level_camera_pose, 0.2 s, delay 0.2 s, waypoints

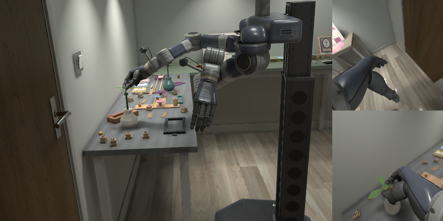R -219 382 1545, -61 69 -40, -55 -1 83, 7, tips 16 30 124, 16 61 126, 7 45 64, -10 42 57, -22 42 52. L 73 401 1079, -29 96 7, 10 -5 99, 96, tips 15 12 123, 21 -106 124, 4 -106 125, -13 -107 122, -28 -104 102. Base. Camera 589, -2 32 95, 100 6 0
R445595636439569460445499583007t500500500i500500500m500500500r500500500l500500500 L518600520471596507510495599096t500500500i500500500m500500500r500500500l500500500 B500500500

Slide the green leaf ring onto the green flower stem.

R446597636439568460445499583000t501508498i502490498r499500501
